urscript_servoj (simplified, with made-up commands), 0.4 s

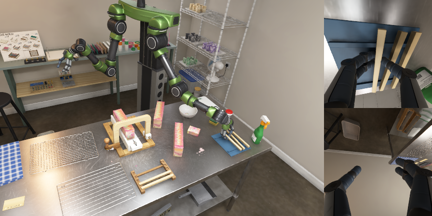R joints 5 10 136 -38 -101 -103, 548 -317 301, 64 0 -77, 0 100 0, 79, tips 0 -48 146, 12 48 147, -12 48 147. L joints 91 35 53 -51 -66 -97, -36 873 28, -17 19 -97, -92 34 22, 9, tips 0 13 144, 12 -12 147, -12 -13 146. Torso joints 729. Base. Camera 1222 1229 1078, -64 -51 -58, -66 74 8
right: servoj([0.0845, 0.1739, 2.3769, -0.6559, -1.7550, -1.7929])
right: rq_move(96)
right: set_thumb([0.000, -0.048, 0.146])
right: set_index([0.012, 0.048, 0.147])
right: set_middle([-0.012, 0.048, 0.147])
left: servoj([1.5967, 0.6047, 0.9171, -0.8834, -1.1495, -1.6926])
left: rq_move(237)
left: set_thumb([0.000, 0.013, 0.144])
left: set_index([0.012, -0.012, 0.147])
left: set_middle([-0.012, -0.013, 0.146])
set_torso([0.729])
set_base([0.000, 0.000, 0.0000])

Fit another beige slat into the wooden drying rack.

right: servoj([0.0854, 0.1737, 2.3767, -0.6550, -1.7546, -1.7929])
right: rq_move(95)
left: servoj([1.5982, 0.5931, 1.0093, -0.8574, -1.2001, -1.7602])
left: rq_move(255)
left: set_thumb([0.000, -0.001, 0.138])
left: set_index([0.012, 0.001, 0.141])
left: set_middle([-0.012, 0.000, 0.141])
set_base([0.000, 0.000, -0.0001])
